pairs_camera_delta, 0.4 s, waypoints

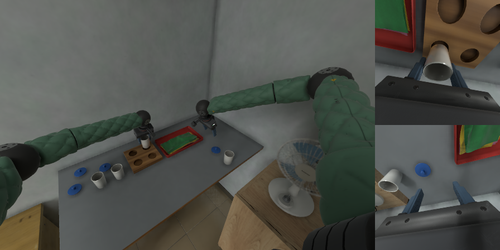R 146 39 965, 28 64 72, -58 -48 65, 74. L -283 98 988, -15 66 73, -81 34 -48, 57. Base. Camera 743, 0 -81 -58

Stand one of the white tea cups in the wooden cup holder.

R: position x=+0 y=+0 z=+0 | L: position x=+0 y=+6 z=+3 rotation rx=+0.3 ry=+0.0 rz=+0.3 grip=-2 | base forward=+0 left=+0 turn_left=+0.0
